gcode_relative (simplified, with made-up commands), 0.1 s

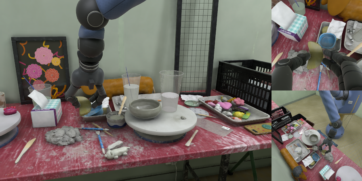R 869 -598 122, 40 -30 -87, -61 -79 0, 38, tips 0 -31 177, 15 29 178, -15 29 178. Camera 378 -16 409, 41 -86 -31, -90 -43 0

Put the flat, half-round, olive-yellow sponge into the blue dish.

G91 G1 X0.9 Y-2.9 Z-0.1 A-0.5 B1.5 C1.5 S36.4
